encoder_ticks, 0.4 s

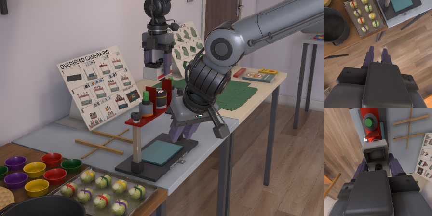R joints 102 7 -113 83 -70 14 96, 511 -22 1104, -1 0 -100, 94 -35 -1, 60. L joints 40 100 -68 116 -35 16 55, 375 422 1076, 33 -46 -83, -81 -58 0, 25. Torso joints 577. Base. Camera 266 1311 1480, 16 -92 -35, -99 -17 0
3204,2133,760,2990,1253,2211,3138,60,2507,3188,1278,3372,1651,2232,2676,25,577,0,0,2048

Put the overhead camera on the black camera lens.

3201,2129,761,2993,1255,2204,3144,48,2507,3188,1277,3371,1651,2232,2675,25,577,0,0,2048
